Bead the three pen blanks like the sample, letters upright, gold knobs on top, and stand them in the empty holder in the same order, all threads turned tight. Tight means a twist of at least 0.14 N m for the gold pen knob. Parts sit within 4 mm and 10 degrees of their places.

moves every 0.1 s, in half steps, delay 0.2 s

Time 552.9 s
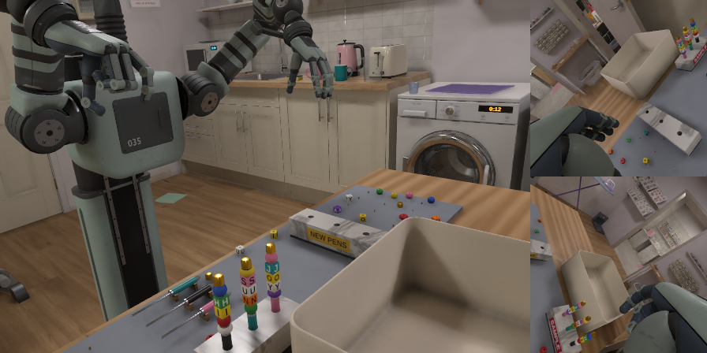C518 R452520384516598491596483479035t513506595i513571595m505537562r492534556e401464451 L522530474483598491445498584081t513510603i518411604m503411605r489410602e507490565

R500568500485436483500t501509500i501491500e448534392 L535550527492518511500
R500568500482434482500t501509500i500495500e443546392 L519528515495510507500
R498566501482434482500i500495500e451562395 L505510506
R501566502482436482500t500500499i501494498m500500499r500500499e460576399
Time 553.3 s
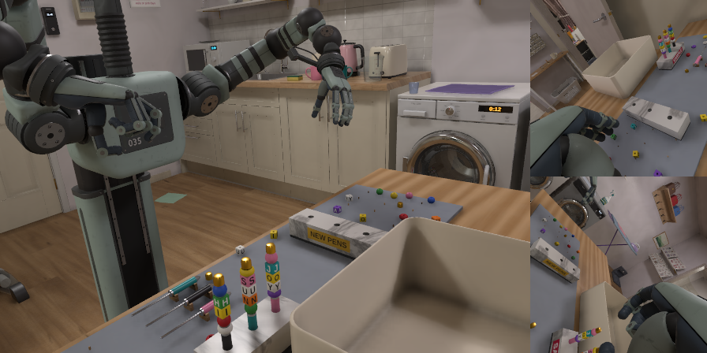C518 R454534385532594491592471527017t514518591i514559592m505537562r492534556e394469431 L533546482470595488462500592081t513510603i518411604m503411605r489410602e512506574

R503568501483436484500t499495500i500499500m499500500e468588407
R504568500483436484500t500497500i500499500m500500501e480598412
R504566500483436484500t501503500i500501501m500500501e490606423
R505566502483436484500t501509497i502492497m500500499r500500499e499614434
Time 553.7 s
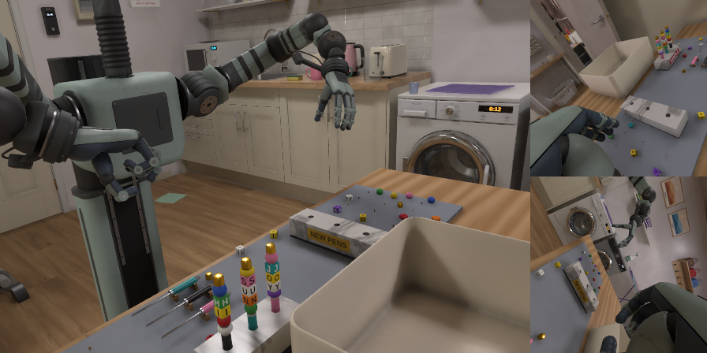C518 R455549385547588500563467570011t514522590i515554591m505537562r492534555e385484409 L534548483468594487463500593081t513510603i518411604m503411605r489410602e513507574

R505566502483436484500t500501500i500500501m500500499r500500501e509622445
R504566500482436482500t500501500i500501500r500500501e518626458
R504566500482436482500i499504501m500500501e526618472
R505566502483436484500
